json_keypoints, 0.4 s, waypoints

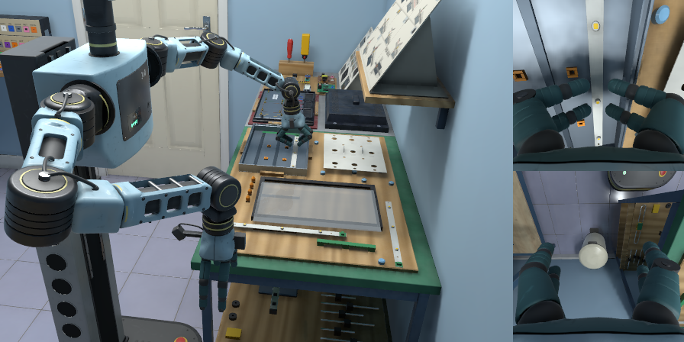R 373 -289 114, 0 0 -100, 0 100 0, 112, tips 19 -66 131, 19 66 131, -19 66 131, -19 -66 131. L 482 560 36, 14 2 -99, 99 -2 14, 19, tips 19 18 109, 19 -17 109, -19 -17 109, -19 17 109. Base. Camera 537 -1028 777, -11 87 -47, 99 13 2
{"right": {"points": [373.7, -289.3, 234.3, 373.4, -355.3, 114.4, 373.4, -223.6, 114.3], "thumb": [18.6, -65.9, 131.1], "index": [18.6, 65.7, 131.2], "middle": [-18.6, 65.7, 131.2], "ring": [-18.6, -65.7, 131.2]}, "left": {"points": [465.5, 557.6, 154.9, 501.2, 559.8, 38.8, 463.0, 560.6, 33.4], "thumb": [18.6, 17.6, 109.2], "index": [18.6, -17.1, 108.9], "middle": [-18.6, -16.8, 108.7], "ring": [-18.6, 17.0, 109.1]}, "base": [0.0, 0.0, 0.000]}

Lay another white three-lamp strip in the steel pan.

{"right": {"points": [373.1, -289.6, 234.3, 372.8, -355.5, 114.4, 372.8, -223.8, 114.3]}, "left": {"points": [422.2, 434.1, 203.8, 448.2, 426.0, 85.3, 414.2, 444.3, 82.9], "thumb": [18.6, 17.8, 109.3], "middle": [-18.6, -16.9, 108.8], "ring": [-18.6, 18.0, 109.1]}, "base": [-0.1, -0.1, 0.000]}
